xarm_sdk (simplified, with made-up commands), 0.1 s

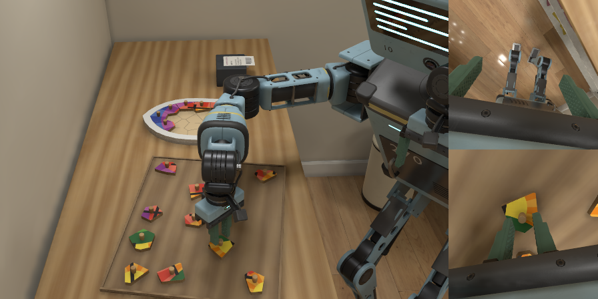R 615 -213 51, 1 0 -100, 100 6 1, 27. L 350 107 289, 0 0 -100, 0 -100 0, 110. Base. Camera 1142 413 915, -52 -61 -60, -75 66 -1
right.set_servo_cartesian([615.2, -213.0, 51.1, 179.7, 0.1, 93.3])
right.set_gripper_position(207)
left.set_servo_cartesian([349.8, 106.9, 289.2, 180.0, 0.0, 0.0])
left.set_gripper_position(850)
base.move(0.0, 0.0, 0.0)

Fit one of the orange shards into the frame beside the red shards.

right.set_servo_cartesian([614.8, -213.6, 49.3, 179.6, 0.1, 93.3])
left.set_servo_cartesian([349.7, 107.0, 289.3, 179.9, 0.0, 0.0])
base.move(0.1, 0.0, 0.0)
